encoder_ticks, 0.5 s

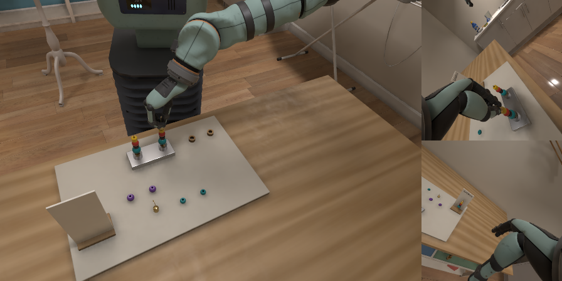R joints 94 105 -61 126 -114 87 -157, 433 -318 1135, 0 0 -100, 100 0 0, 81, tips 13 -10 103, 18 89 104, 3 90 105. L joints 103 53 -92 113 86 -46 50, 469 9 965, 1 0 -100, -57 82 -1, 0, tips 13 -34 104, 20 -41 105, 5 -39 103. Torso joints 228. Camera 895 31 1401, -63 14 -76, 13 99 8
3122,3245,1353,3484,747,3034,266,81,13,-10,103,18,89,104,3,90,105,3220,2647,999,3331,3030,1522,2611,0,13,-34,104,20,-41,105,5,-39,103,228

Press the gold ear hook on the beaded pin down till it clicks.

3119,3243,1351,3484,745,3030,269,81,13,-10,103,18,89,104,3,90,105,3222,2645,993,3328,3037,1524,2606,0,13,-38,103,20,-39,104,5,-41,104,230
